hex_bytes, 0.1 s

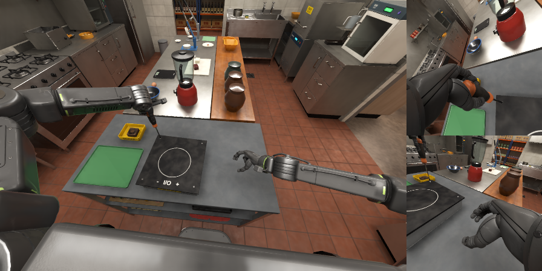R 153 551 274, -52 85 -5, -11 -1 99, 44, tips 13 11 105, 20 68 105, 6 68 105, -8 34 55, -18 33 50. L -252 464 481, 1 100 -2, 48 -2 -87, 25, tips 14 -20 104, 20 -57 106, 5 -58 105, -9 -36 47, -18 -35 43. Base. Head 6 51. Camera 723, 0 78 62, 100 0 0

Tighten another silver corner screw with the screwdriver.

80080080080080080073D80080080080080080080080080080080080080080080081F80E8177DB80C830DF77F28087FE7F380B7F8800800800800800800800800800800800800800800
